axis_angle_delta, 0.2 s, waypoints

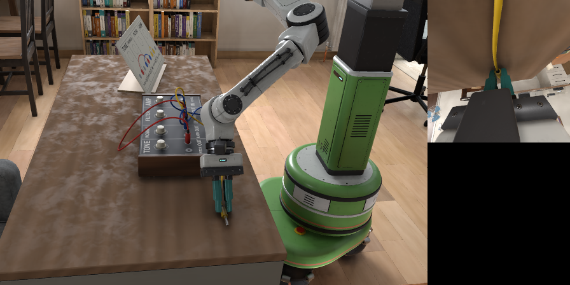R 512 651 18, -2 61 -79, -100 -4 0, 13. Base. Camera 667 1435 655, -13 -85 -50, -99 12 6

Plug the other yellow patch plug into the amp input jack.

position: 0.3 -3.2 5.3; rotation: -0.74 -0.11 0.66 14.3; gripper: 0.0
base: 0.0 0.0 -0.1
